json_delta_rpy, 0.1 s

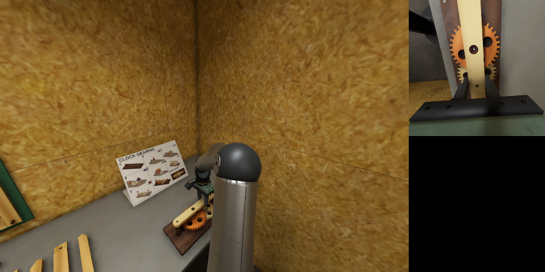R 394 -311 101, 0 0 -100, 100 0 0, 35. Base. Camera -2 83 671, 66 -67 -34, -72 -70 0

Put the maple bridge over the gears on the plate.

{"arm": {"position": {"x": 0.1, "y": -0.1, "z": -0.5}, "grip": 0.23}}
